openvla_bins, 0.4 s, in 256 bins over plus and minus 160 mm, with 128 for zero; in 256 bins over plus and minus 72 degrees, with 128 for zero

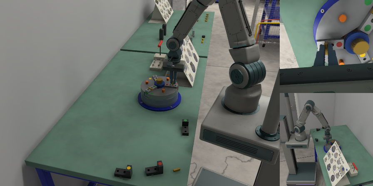R 181 -64 1384, 3 84 55, -96 -12 25, 7. Base. Camera 1679, -4 -84 -55

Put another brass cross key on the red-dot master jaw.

127 134 131 128 128 128 0 128 128 128
